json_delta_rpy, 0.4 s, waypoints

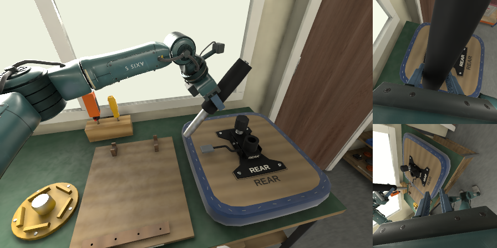R 405 -418 292, 34 54 -77, -33 -70 -63, 24. L 600 15 274, 35 -47 -81, -87 -48 -10, 49. Base. Head 11 38. Camera 115 16 553, 77 15 -62, 19 -98 0

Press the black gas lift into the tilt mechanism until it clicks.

{"right": {"position": {"x": -0.6, "y": -0.3, "z": -0.2}}, "left": {"position": {"x": -4.6, "y": -114.5, "z": 58.8}, "rotation": {"roll": -26.6, "pitch": -9.2, "yaw": -0.2}, "grip": 0.36}, "base": {"forward": -0.1, "left": 0.2, "turn_left": 0.0}}
